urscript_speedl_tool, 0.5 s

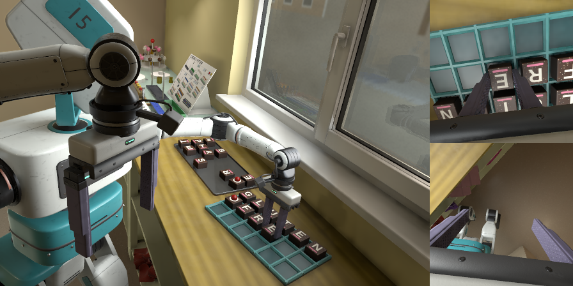R -118 356 435, 0 100 0, -49 0 -87, 128. L 256 689 868, 0 100 0, -59 0 81, 45. Base. Camera 726, 4 42 91, 99 -10 0

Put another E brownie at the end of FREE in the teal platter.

speedl(in_tool([0.000, 0.000, 0.000, 0.00, 0.00, 0.00]), a=5) # right
rq_move(0) # right
speedl(in_tool([0.000, 0.000, -0.001, 0.00, -0.01, 0.00]), a=5) # left
rq_move(154) # left
set_base([0.000, 0.000, 0.000])
